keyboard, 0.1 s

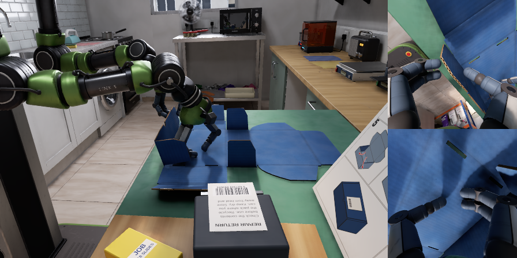R -2 350 664, 2 100 -9, -83 -3 -56, 23, tips 0 -19 126, 12 21 131, -12 22 129. L -81 315 872, 20 97 -14, 72 -25 -65, 38, tips 0 28 129, 12 -27 130, -12 -27 130. Base. Camera 351, -2 38 92, 100 5 0

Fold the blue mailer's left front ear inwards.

R> z5 thumb 0 -1 2 L> f1 x1
